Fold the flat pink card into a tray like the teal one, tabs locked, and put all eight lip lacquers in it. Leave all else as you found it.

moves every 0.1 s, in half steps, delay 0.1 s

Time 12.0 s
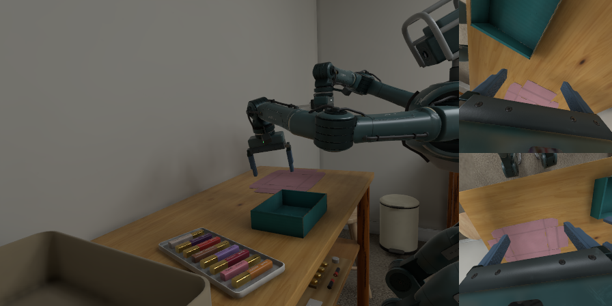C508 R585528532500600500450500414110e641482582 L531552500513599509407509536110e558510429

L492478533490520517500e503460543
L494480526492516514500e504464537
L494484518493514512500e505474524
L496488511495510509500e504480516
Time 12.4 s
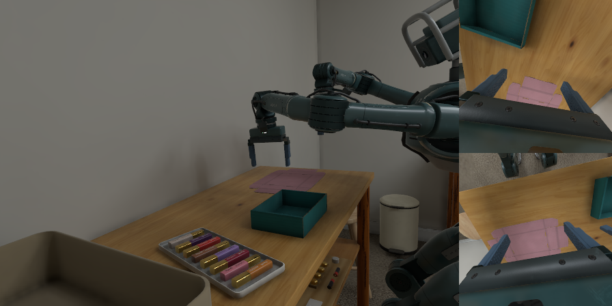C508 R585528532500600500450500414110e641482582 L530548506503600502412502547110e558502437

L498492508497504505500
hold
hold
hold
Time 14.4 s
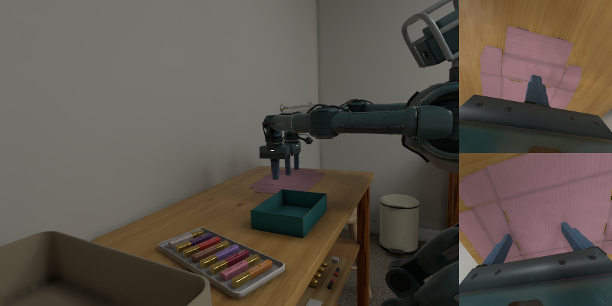C508 R565577581501600500449501414100e639512590 L540572543500600500414500551000e567514473

hold
hold
hold
R498510499
R498522496497500501500
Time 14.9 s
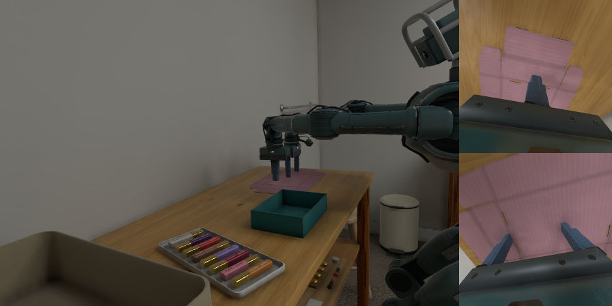C508 R565578581500600500449500414100e639513590 L540571543500600500414500551000e567514473

R499526497
R502518497
R510516492
R519516479e514496513 Le501500498
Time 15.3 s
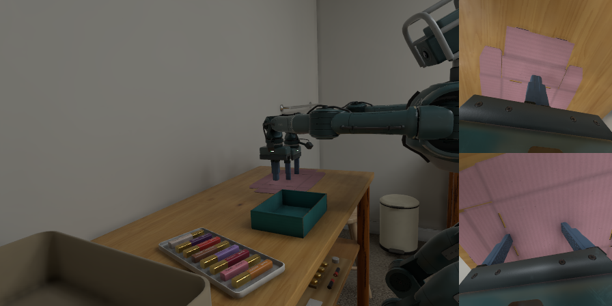C508 R565580581500600501449500414100e639514590 L540571543500600500414500551000e567514473

R532516465
R542516455 L500500500
R544516452
R544516452
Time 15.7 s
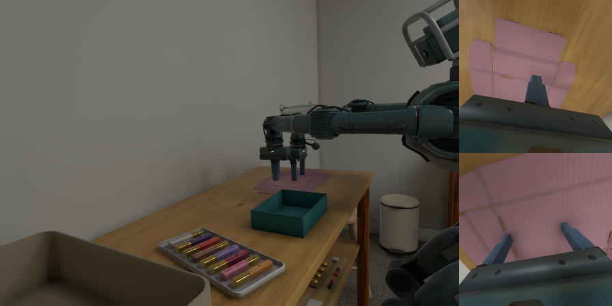C508 R572579573499600501449500414100e643511594 L540571543500600500414500551000e567514473

R544516452
R547516451
R547518451
R545518450
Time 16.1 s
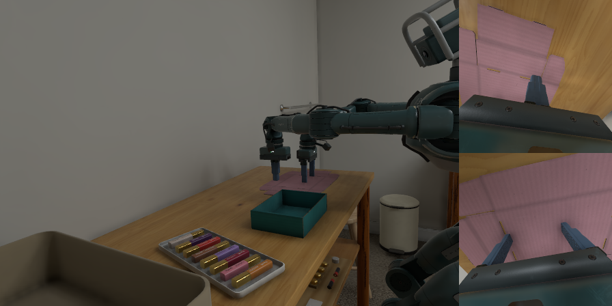C508 R580579564499600501450500414100e647510597 L540571542500600500414500551000e567514473

R547518451497502498500
R547518451
R544518456
R538518462e503500502
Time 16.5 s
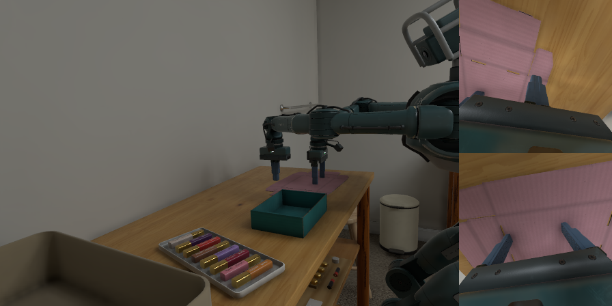C508 R588579554499600501449500414100e648510598 L540571542500600500414500551000e567514473

R525526477
R514534492
R512536495
R511536497498500496500
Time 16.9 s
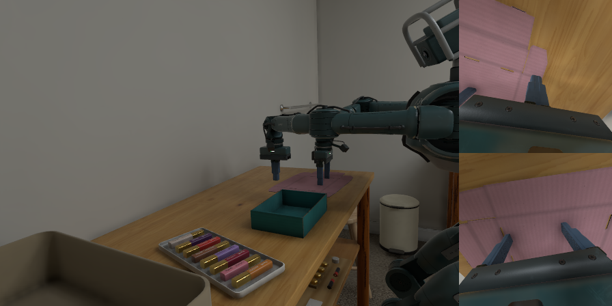C508 R590579552498600501449500414100e649509598 L540571542500600500414500551000e567514473

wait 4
L496502502
hold
L498502503
hold
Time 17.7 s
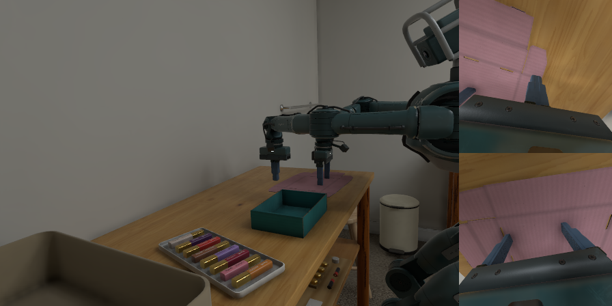C508 R590579552498600501449500414100e649509598 L540571543500600500414500551000e568514473

hold
hold
R506514497
R500496500
R484488516497508498500
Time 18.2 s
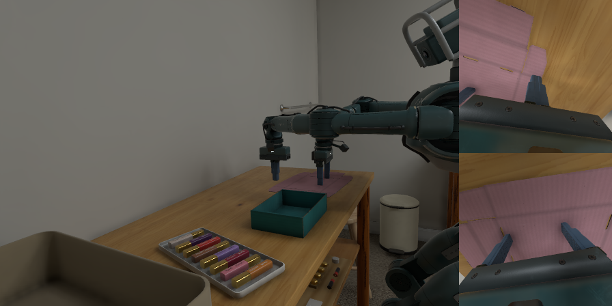C508 R590579552500600500449500414100e648509598 L539572543500600500414500551000e568514473

R468486535499514502500
R468500539500514500500
R474512533500512500500
R486520520500508500500 L502502504500502500500
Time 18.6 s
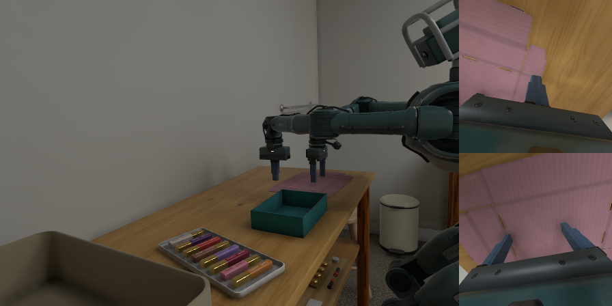C508 R584579560500600499441499419100e648510597 L539571543500600500414500551000e568514473

R500520504500502500500 L504502509
R513518494500496500500 L505504512500504500500
R525516485500492500500 L504506514498506499500
R536518477498490499500 L502504513
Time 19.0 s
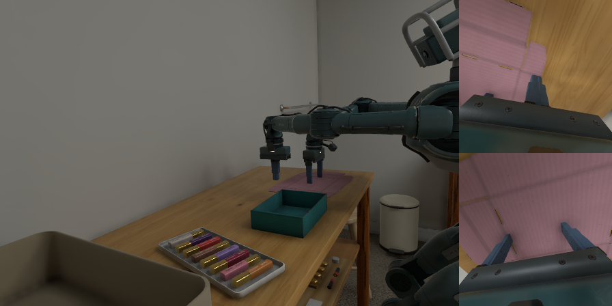C508 R585579559499600501442500419100e648510598 L540572545500600500415500553000e569514476

R536518477498490499500 L505502512500504500500
R527526486 L502502508
R515534495 L501502505500502500500
R513536498496498495500 L500502504
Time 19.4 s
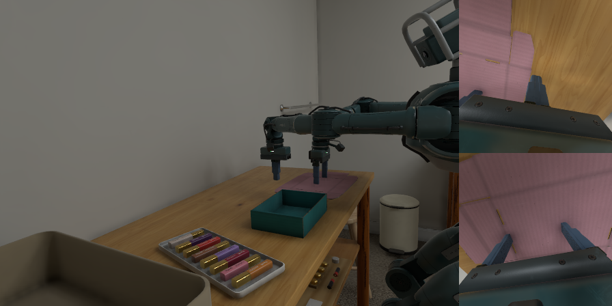C508 R588579557498600501445500416100e650510599 L541572547500600500416500555000e571515478

hold
L499502502
hold
L499504502
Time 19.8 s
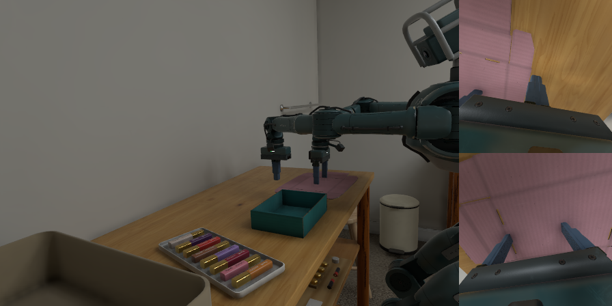C508 R588579557499600501445500416100e650510599 L541572547500600500417500555000e571515479

L497516505500502500500
L496530507500504500500
L497534505500504500500
L501530503e501510503
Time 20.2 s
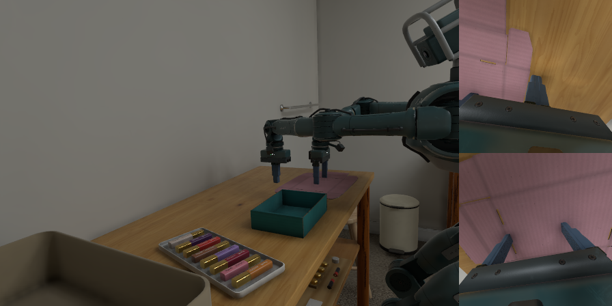C508 R588579557499600501445500416100e650510599 L541577548500600500418500557000e572517480

Re502508501 L502522501e499504502
L502512501e498500499
L506508497
L511506493
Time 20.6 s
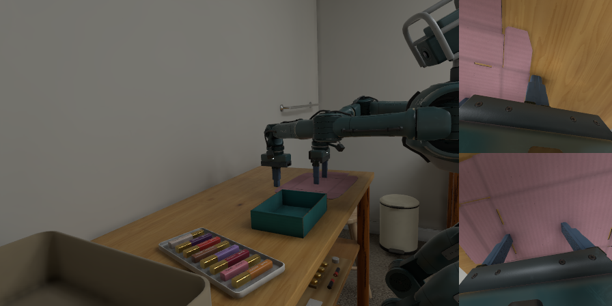C508 R588579557499600501445500416100e649509598 L541579547499600501418499557000e571517479

L510502494
L506498497
L505488499
L508478498
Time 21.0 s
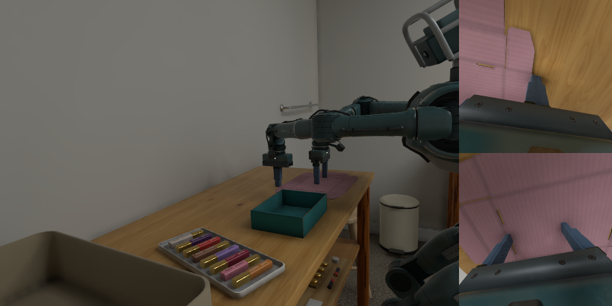C508 R589579557499600501446500416100e650509599 L542577546499600500418499557000e570517477

L512472495
L516466493
L524466486
L535470479
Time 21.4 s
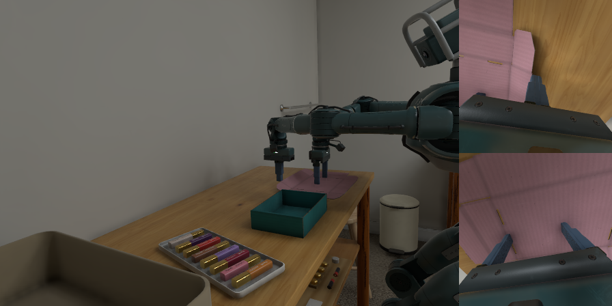C508 R589579557499600501447500415100e650509599 L546570544499600501418498557000e567513473

L544480472
L550494469
L549510468e484494465
L539514472
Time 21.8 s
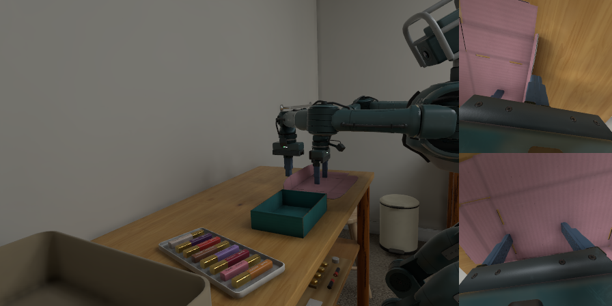C508 R589579557499600501447500415100e650509599 L555568538499600501418499557000e563510464

L526514480
L510512492
L481508509
L453506521
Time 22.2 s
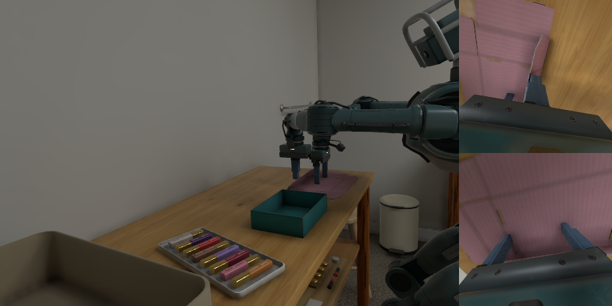C508 R589579557499600501447500415100e650509599 L555570537500600500418500557000e563511462

L431508503
L423510473
L432510446
L456508437e481494442
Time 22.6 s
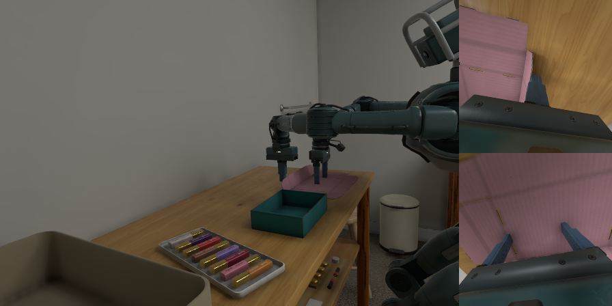C508 R589579557499600501447500415100e650509599 L542571532500600500418500557000e562513460

L505500452
L549490475
L569488501
L568490522
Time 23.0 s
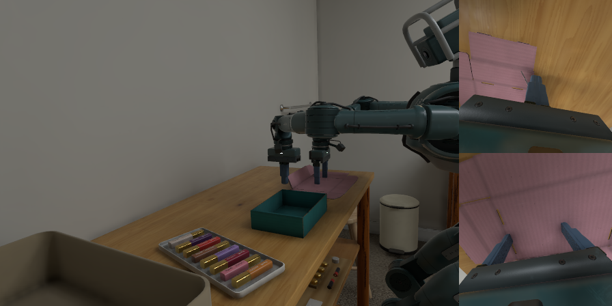C508 R589579557499600501447500415100e650509599 L549570525500600501418499557000e559510451

L564496537
L554500543
L540502539
L526504527
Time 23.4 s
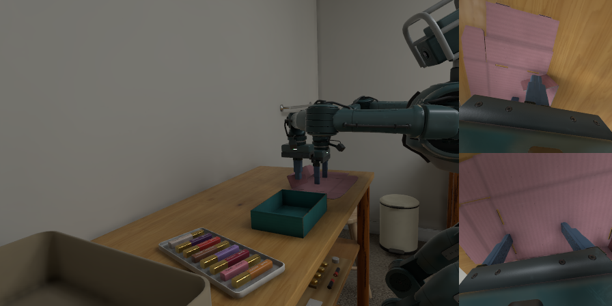C508 R589579557499600501447500415100e650509599 L561569533500600500418500557000e561510459

L518502492e498490492
L520502458
L540504440
L565506441
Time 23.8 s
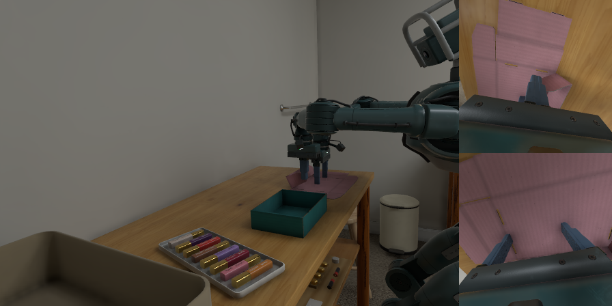C508 R589579557499600501447500415100e650509599 L570569525500600501418499557000e560509452

L581508448
L588510452498500499500
L590510453e497494485
L583508453
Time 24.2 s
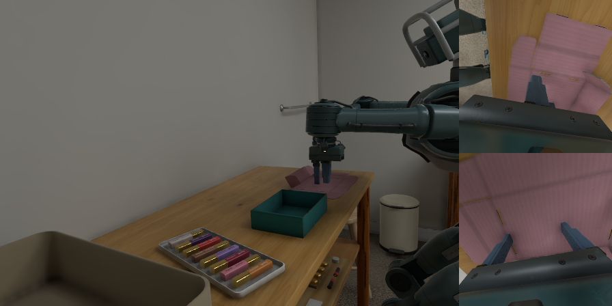C508 R589579557499600501447500415100e650509599 L589571514499600501418499557000e558509446

L564508461
L542508471
L521504484
hold
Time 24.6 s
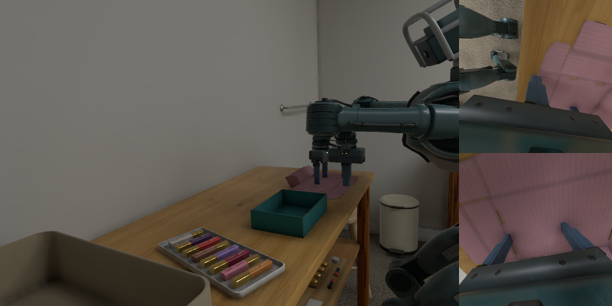C508 R589579557499600501447500415100e650509599 L597572509500600500418499557000e558509445

L499502502
hold
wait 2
L502516504498498499500
L507532504498496499500
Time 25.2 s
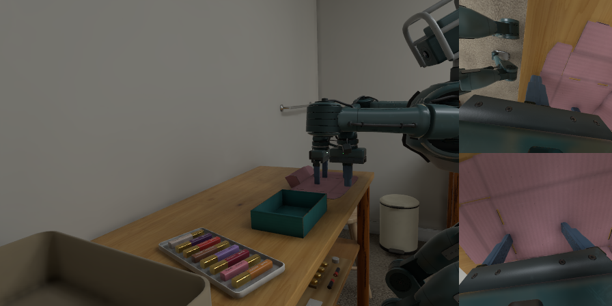C508 R589579557499600501447500415100e650509599 L597573509500600500417500556000e558510446

L505536503
L502530504
L498522503
L496514502
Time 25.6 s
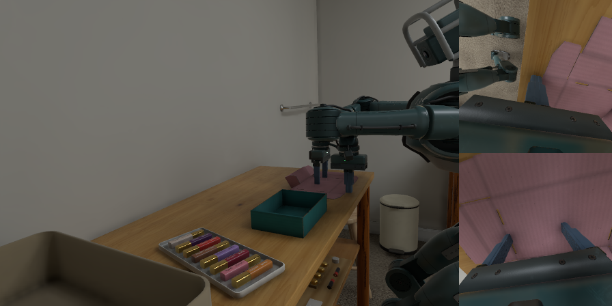C508 R589579557499600501447500415100e650509599 L598579509500600500417500556000e558513447

L491506507
L485506510
L484502511
L489496507
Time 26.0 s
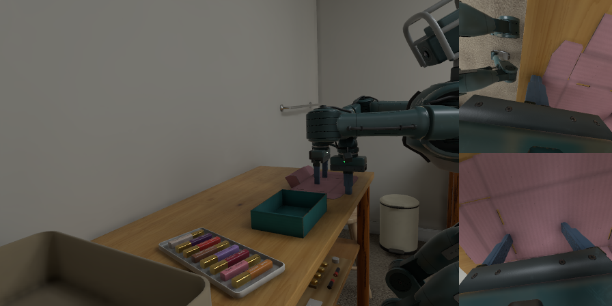C508 R589579557499600501447500415100e650509599 L597579510501600499417501556000e558513447

L489488507
L489478507
L484470511
L480464514
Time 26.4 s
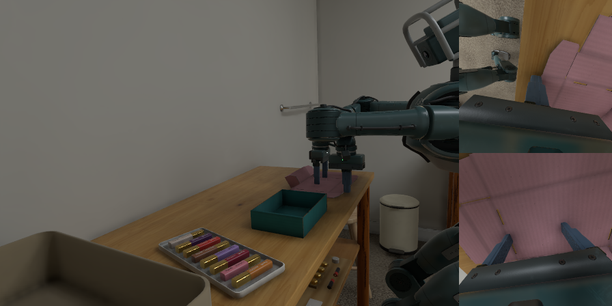C508 R589579557499600501446500416100e650509599 L597576510501600499417502556000e558511447

L471464522e502476501
L461468528e502476501
L452478534
L447492539
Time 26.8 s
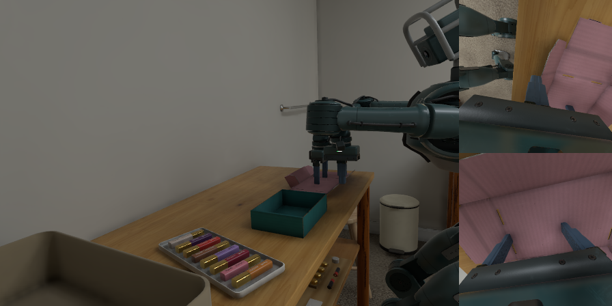C508 R589579557499600501446500416100e650509599 L590567515501600499417501556000e559507447

L449508535
L458514529
L470514520
L485514510
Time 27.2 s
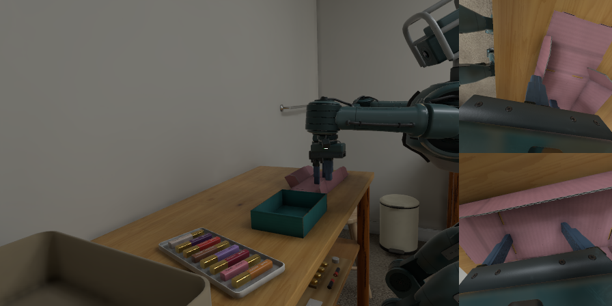C508 R589579557499600501446500416100e650509599 L582569520501600499417501556000e559509450

L511508490
L531504467
L522506439
L498510420e492496423
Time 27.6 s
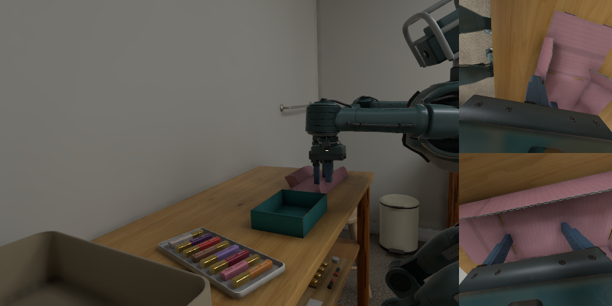C508 R589579557499600501446500416100e650509599 L586570516500600500417500556000e558509444

L470510420
L454506440
L450500490
L458492540
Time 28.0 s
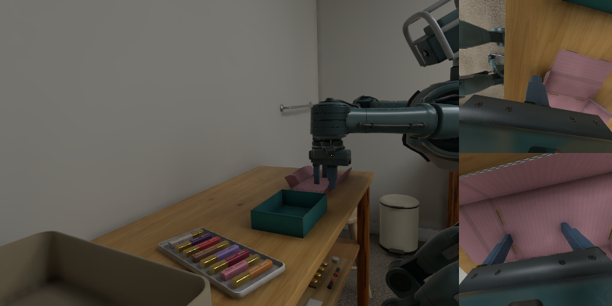C508 R589579557499600501446500416100e650508599 L579571501500600500417500556000e558509430

L473488570
L490490577
L508496574
L518500568e511492569
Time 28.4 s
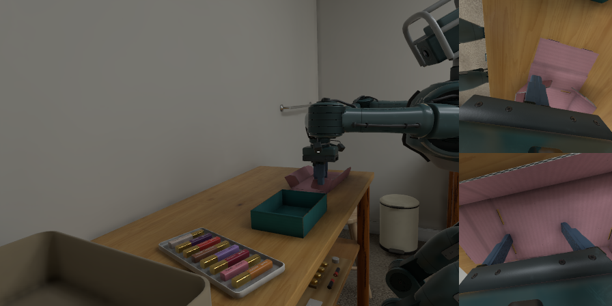C508 R589579557499600501446500416100e650508599 L575569515500600499417501556000e558509444

L520502553
L512500535
L485494514
L460486502
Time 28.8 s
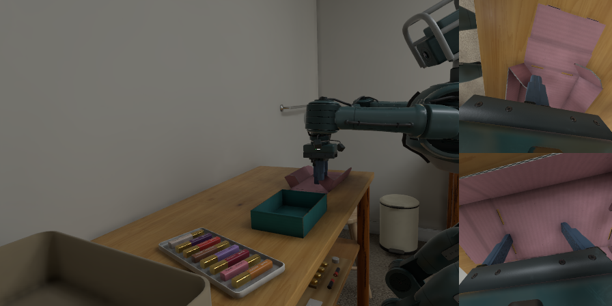C508 R589579557499600501446500416100e650509599 L577568524500600499417501556000e560508452

L452474502
R509530496 L461464512
R507502495497502498500 L481466521
R507474492498504499500 L499472525
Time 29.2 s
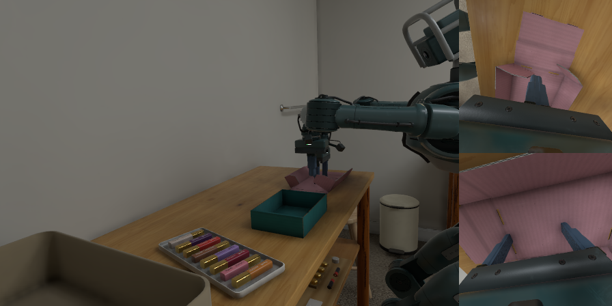C508 R589579557500600501446500416100e650509599 L569562526500600499417501555000e560505452

R503468495499504502500 L505484515
hold
R500498500
hold
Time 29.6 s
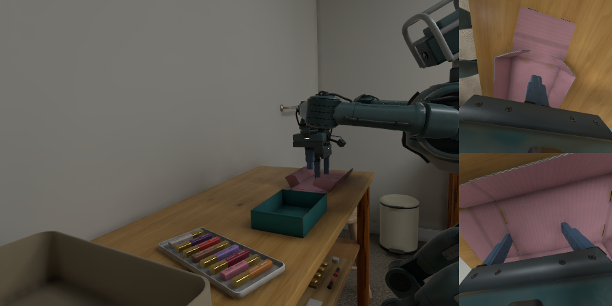C508 R590575556500600500444500417100e651507599 L570559528500600499417501556000e561504454

hold
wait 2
L501502498
R500502500
hold
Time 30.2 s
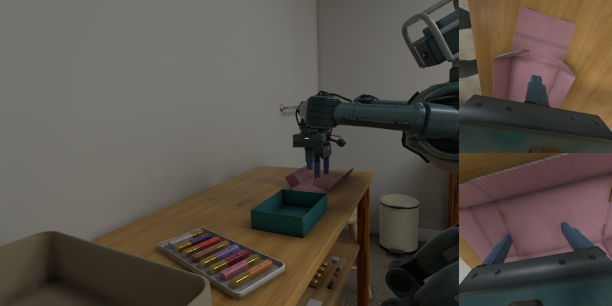C508 R590575556500600500444500417100e651507599 L570559528500600499417501556000e561504454

hold
R525484508500500500460 L509510512500500500540
R554466518500500500460 L522520527500500500540
R574456525500500500460 L532530540500500500540
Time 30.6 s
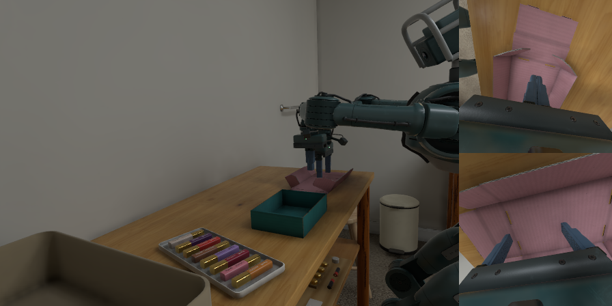C508 R597570559499600500444499417087e656505602 L573562532500600499417501556013e561505457

R584458523499500497460 L535540546500500500540
R591472519499500497460 L531552542500500500539e516518544
R599488514501500498460 L523562532
R601502510501500498460e587502521 L513558517
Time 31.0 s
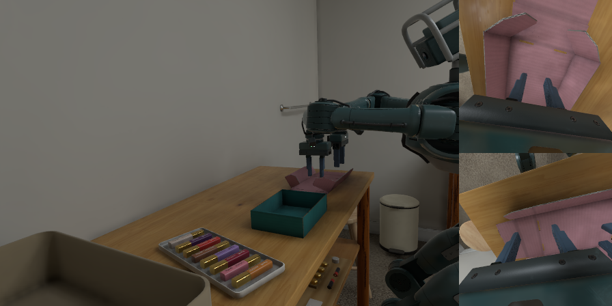C508 R615565562500600500444500417055e674503608 L578572540500600499417501555044e564510467

R594512509500500500460 L506548506
R572532512498500499460 L502534501
R541546517499500497463 L501524498
R495534525 L499524497
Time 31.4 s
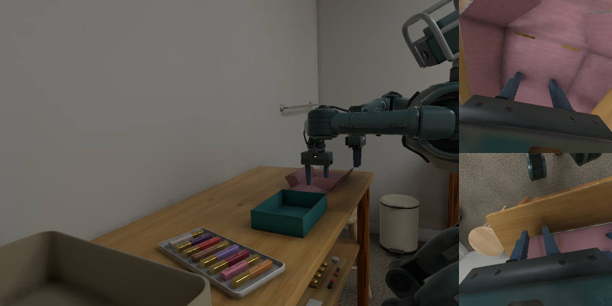C508 R630571565500600499444500417019e689507611 L579579540500600500417500555056e565514468

R456514528 L500532496
R435498520
R430492508
R431490492e435482488
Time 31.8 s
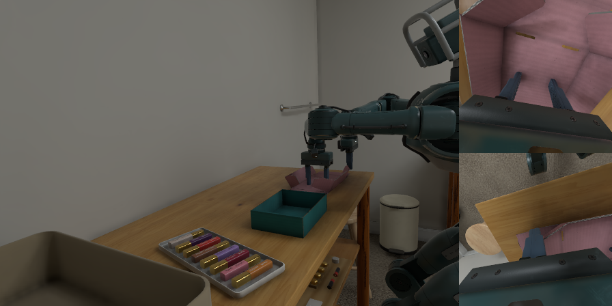C508 R619571569501600500444500417000e681507610 L579579540500600500417500555056e565514468

R433492477e430486485
R441496466e430490480
R451500462
R465502468
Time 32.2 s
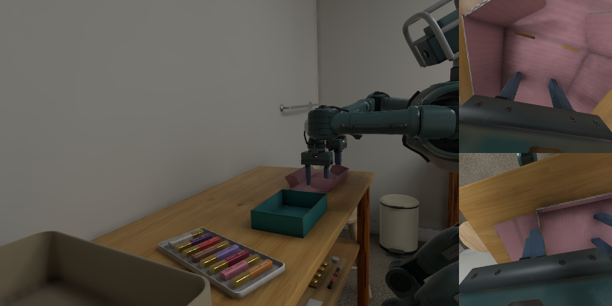C508 R607570562501600500444501417000e666504606 L579579540500600500417500555056e565514468

R476500481
R487498514
R492494549
R483492576
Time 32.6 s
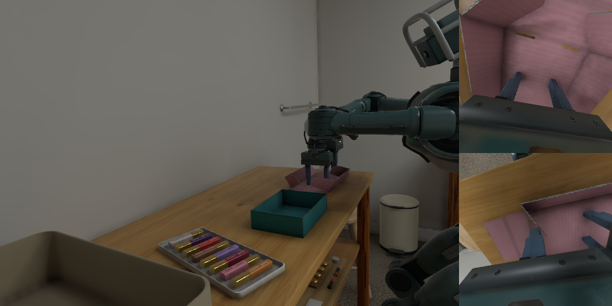C508 R604569564501600500444500417000e665504606 L579579540500600500417500555056e565514468

R467492587
R453494588
R443496585
R438496582
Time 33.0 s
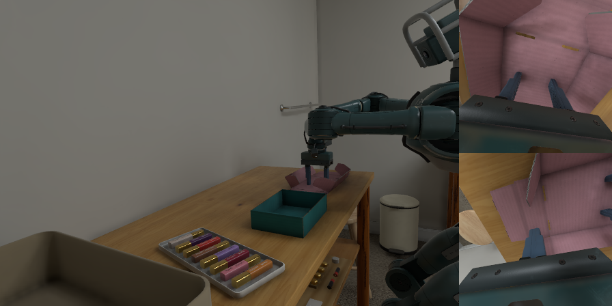C508 R593568585501600499444500417000e665506606 L579579540500600500417500555056e565514468

R440500579
R454518566
R476536544e487512495
R508534507e513504505
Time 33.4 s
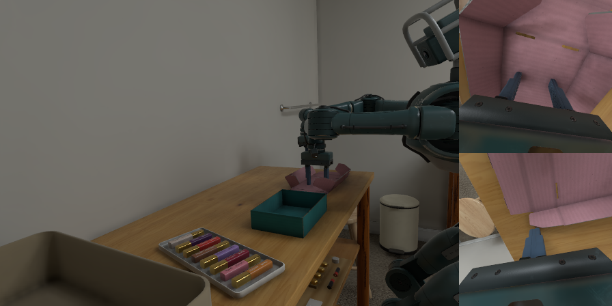C508 R585571596501600499444500417000e659508604 L579579540500600500417500555056e565514468

R532518473
R537500452
R530492441
R513490434
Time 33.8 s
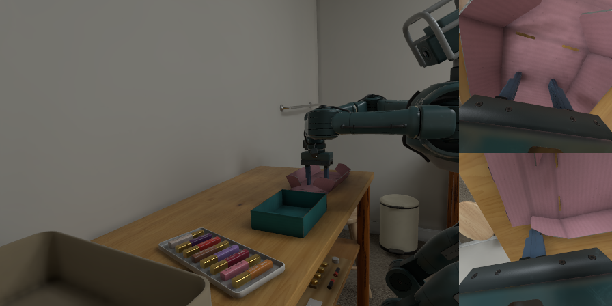C508 R592571587500600500444500417000e664507606 L579579540500600500417500555056e565514468

R498492432
R485498435
R478500443
R479502457
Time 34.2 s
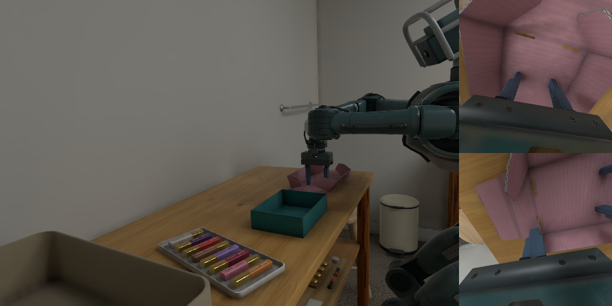C508 R590570572501600500444500417000e658506603 L579579540500600500417500555056e565514468

R486502473
R509504493
R534502513
R557502533e561496526
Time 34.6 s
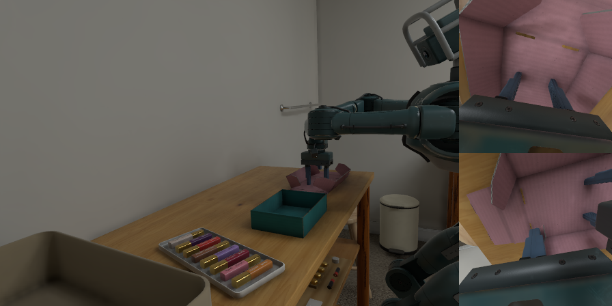C508 R594570571500600500444500417000e659506604 L579579540500600500417500555056e565514468

R568506547e578496529
R569510557
R563510562
R557510566
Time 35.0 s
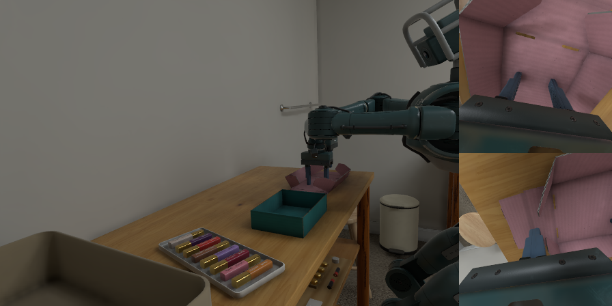C508 R608571582500600500444500417000e677507610 L579579540500600500417500555056e565514468

R548512565
R537512552
R525508536
R510504518
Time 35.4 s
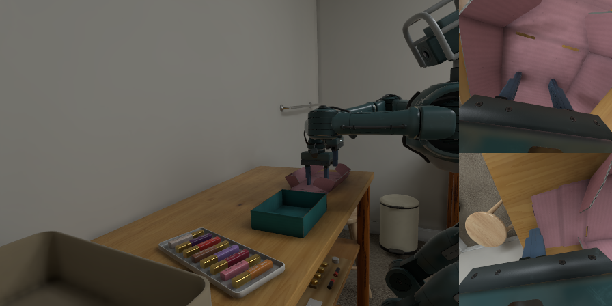C508 R616573593500600500444500417000e688509611 L579579540500600500417500555056e565514468

R500502507
hold
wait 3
R496504502
hold
